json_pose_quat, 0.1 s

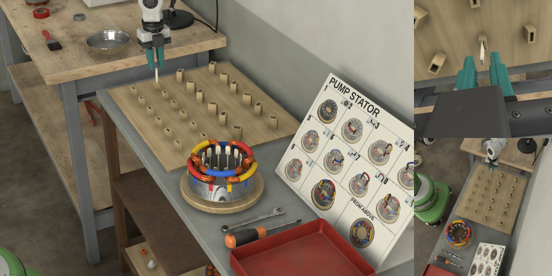R 694 149 103, 0 0 -100, -99 11 0, 21. Base. Camera -132 -1470 1007, 44 71 -55, 84 -54 -1
{"arm": {"position": [0.694, 0.149, 0.103], "rotation": [0.000, 0.667, -0.745, 0.001], "gripper": 0.021}, "base": [0.000, 0.000, 0.000]}

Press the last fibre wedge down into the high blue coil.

{"arm": {"position": [0.694, 0.149, 0.094]}}
